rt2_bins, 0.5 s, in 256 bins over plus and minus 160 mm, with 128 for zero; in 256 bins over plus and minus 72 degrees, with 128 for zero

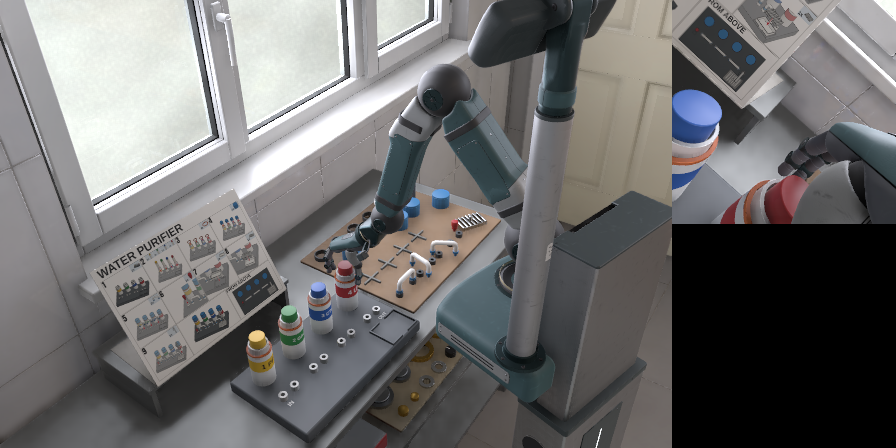R 488 160 135, 2 6 -100, 97 25 3, 71, tips 16 3 124, 21 89 125, 4 89 126. Base. Camera -541 889 1166, 67 -47 -57, -61 -79 -6

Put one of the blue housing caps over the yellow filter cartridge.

0 131 118 156 128 128 125 69 128 128 128 128 128 128 128 128 128 128 128 128
